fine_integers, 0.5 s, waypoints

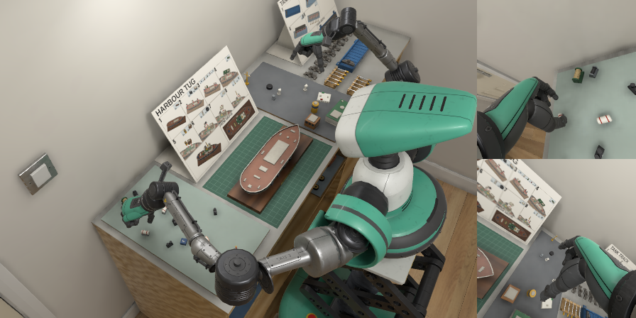R 469 -346 259, 1 1 -100, 100 -1 1, 72, tips 15 -12 123, 15 105 124, 6 44 74, -9 40 66, -21 39 60. L 641 386 61, 1 -1 -100, -89 -46 -1, 25, tips 15 -19 125, 15 -75 126, 6 -43 75, -10 -40 66, -21 -39 60. Base. Camera 26 771 1155, 35 -53 -77, -84 -55 0
46864,-34638,25869,22269,22149,197,7198,1509,-1230,12298,1506,10549,12364,631,4388,7430,-947,4037,6641,-2116,3927,5963,64101,38561,6136,26847,-16279,222,2540,1535,-1857,12470,1498,-7453,12571,621,-4341,7476,-1012,-4009,6635,-2098,-3862,5971,0,0,0

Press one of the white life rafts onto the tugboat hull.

46852,-34592,25882,22265,22145,184,7171,1492,-1200,12307,1541,10574,12416,635,4375,7480,-961,4000,6682,-2085,3889,5983,61716,39556,5202,26181,-17316,218,2495,1520,-1864,12471,1478,-7470,12571,618,-4332,7476,-1018,-4014,6656,-2087,-3890,5985,-1,5,-3
